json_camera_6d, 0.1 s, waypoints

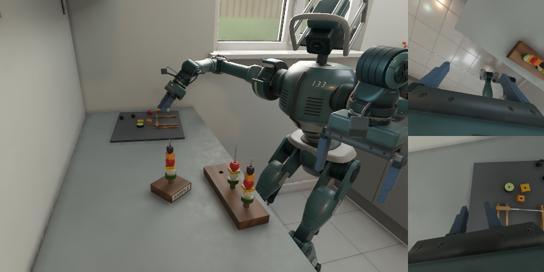R -182 -122 1135, -59 80 8, -43 -39 82, 36. L 277 81 498, -3 91 42, -59 -36 72, 110. Base. Camera 508, 3 -91 -42
{"right": {"position": [-0.182, -0.122, 1.135], "rotation": [-0.684, -0.450, -0.574, -0.426, -0.392, 0.815], "gripper": 0.036}, "left": {"position": [0.277, 0.081, 0.498], "rotation": [-0.804, 0.229, -0.549, -0.594, -0.355, 0.722], "gripper": 0.110}, "base": [0.000, 0.000, 0.000]}

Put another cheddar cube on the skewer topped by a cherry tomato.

{"right": {"position": [-0.220, -0.143, 1.183], "rotation": [-0.728, -0.487, -0.482, -0.296, -0.411, 0.862], "gripper": 0.036}, "left": {"position": [0.277, 0.081, 0.498], "rotation": [-0.804, 0.229, -0.549, -0.594, -0.355, 0.722], "gripper": 0.110}, "base": [0.000, 0.000, 0.000]}
